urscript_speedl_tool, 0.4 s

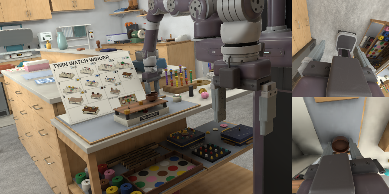R 1 367 1405, 0 100 0, 75 0 66, 52. L 171 205 498, 0 100 0, -60 0 80, 94. Base. Camera 401, -3 26 96, 99 10 0

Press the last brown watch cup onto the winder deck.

speedl(in_tool([0.000, 0.000, -0.015, 0.00, 0.00, 0.00]), a=5) # right
rq_move(140) # right
speedl(in_tool([0.000, 0.000, 0.000, 0.00, 0.00, 0.00]), a=5) # left
rq_move(0) # left
set_base([0.000, 0.000, 0.000])
